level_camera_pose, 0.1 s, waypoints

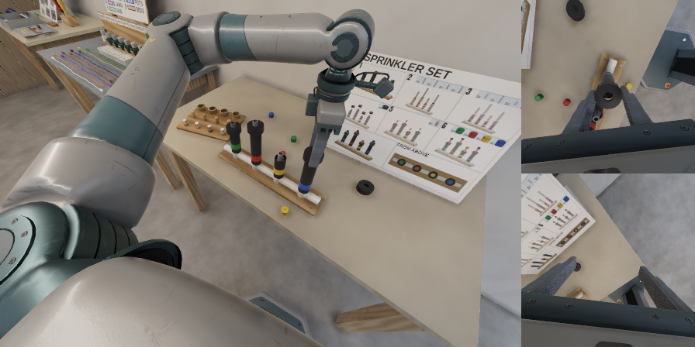R 566 144 240, 0 100 0, 9 0 -100, 128. L 141 361 366, -1 100 0, -18 0 -98, 51. Base. Camera 562, 0 77 64, 100 0 0
R641536310500600500509500400128 L535590342499600500482500402051 B500500500

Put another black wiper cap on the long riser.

R641536310500600500510500400128 L535591342499600500482500402044 B500499500
